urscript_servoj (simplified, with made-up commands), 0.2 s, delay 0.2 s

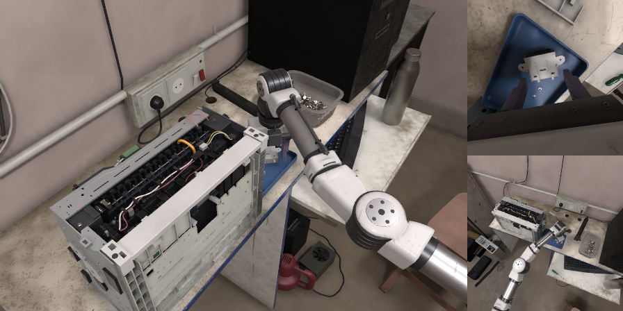R joints -6 97 74 36 -82 -104 -166, 917 -149 796, 0 -1 -100, -70 -72 1, 66. Torso joints 400. Camera 543 493 1521, 44 -57 -70, -80 -60 -1
servoj([-0.0963, 1.6912, 1.2999, 0.6311, -1.4315, -1.8229, -2.9042])
rq_move(102)
set_torso([0.400])

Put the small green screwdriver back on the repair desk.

servoj([-0.0681, 1.7255, 1.2897, 0.5729, -1.4277, -1.8491, -2.8774])
